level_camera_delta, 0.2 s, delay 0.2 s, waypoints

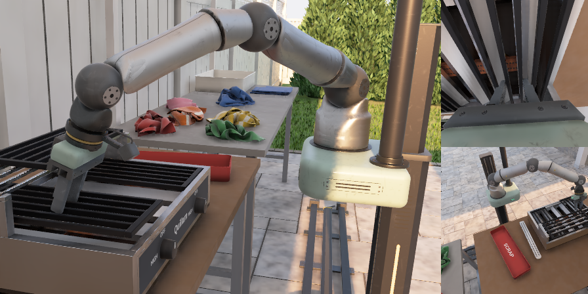R -269 314 774, -33 94 8, -23 0 -97, 36. Camera 441, 1 26 97, 100 -3 0

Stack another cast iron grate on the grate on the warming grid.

R501495500500499501465
